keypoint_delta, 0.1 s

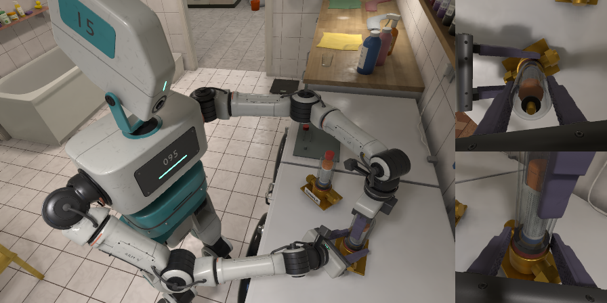R 311 813 412, 79 46 40, 46 -1 -89, 65. L 313 726 412, 0 100 0, 72 0 69, 53. Base. Camera 1702, -7 69 72, 100 10 0

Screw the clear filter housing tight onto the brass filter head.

R500501501507500486494500511 L501501500517499499481499506 B500500500
